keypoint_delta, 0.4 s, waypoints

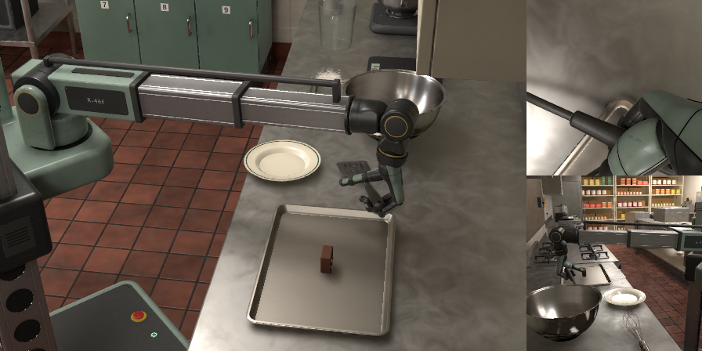R 193 1023 1420, -70 71 2, 71 70 -10, 32, tips 45 -14 120, 19 33 106, 5 33 98, -9 31 92. Camera 1073, -1 55 84, 100 2 0

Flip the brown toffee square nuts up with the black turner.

R482486511531540465553527481t501500500i500500497m501500494r500500496
